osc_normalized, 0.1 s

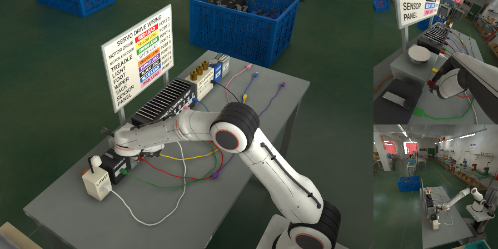R 750 -89 75, 26 0 -97, -1 -100 0, 2, tips 22 50 177, 23 81 179, 10 64 89, -14 61 80, -31 60 72. Base. Camera 86 589 1095, 40 -62 -67, -85 -53 -1

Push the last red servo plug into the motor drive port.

[0.007, 0.000, -0.001, 0.000, -0.020, -0.009, 1.00, 0.000, 0.000, 0.000, -0.001, -0.009, -0.003, 0.000, 0.000, 0.000, 0.000, 0.000, 0.000, 0.000, 0.000, 0.000, 0.000, 0.000, 0.000]
